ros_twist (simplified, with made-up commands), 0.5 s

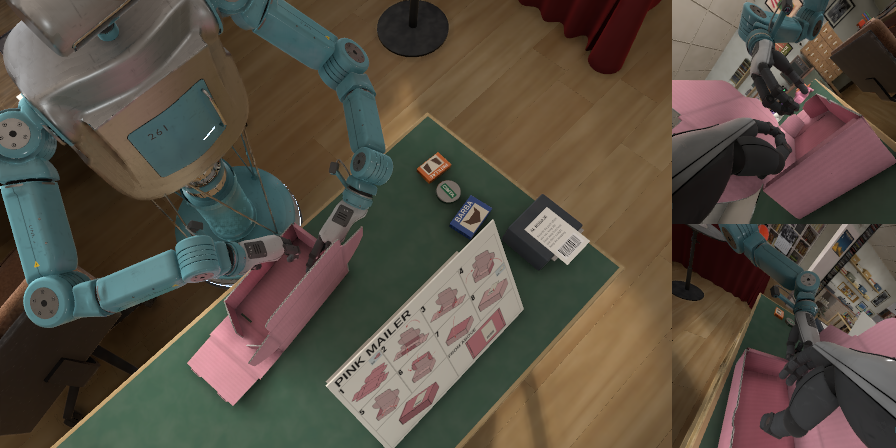R 476 -42 924, -4 3 -100, 39 92 1, 54, tips 15 12 124, 20 82 125, 4 81 126. L 536 60 872, 11 -39 -92, -26 88 -40, 0, tips 33 -77 96, 29 -110 121, 5 -40 64. Base. Camera 876 -110 1949, -33 20 -92, 68 73 -9

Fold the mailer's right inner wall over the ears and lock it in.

right_twist: {linear: {x: 0.044, y: -0.173, z: -0.002}, angular: {x: 0.05, y: -0.02, z: -0.81}}
right_gripper: {position: 0.053}
right_thumb: {thumb_x: 0.000, thumb_y: 0.000, thumb_z: 0.000}
right_index: {index_x: 0.002, index_y: 0.000, index_z: 0.000}
right_middle: {middle_x: 0.000, middle_y: 0.000, middle_z: 0.000}
left_twist: {linear: {x: -0.019, y: -0.077, z: -0.027}, angular: {x: 0.61, y: 0.23, z: 0.06}}
left_gripper: {position: 0.000}
left_thumb: {thumb_x: 0.000, thumb_y: 0.000, thumb_z: 0.000}
left_index: {index_x: 0.000, index_y: 0.000, index_z: 0.000}
left_middle: {middle_x: 0.000, middle_y: 0.000, middle_z: 0.000}
cmd_vel: {linear: {x: 0.000, y: 0.000}, angular: {z: 0.000}}
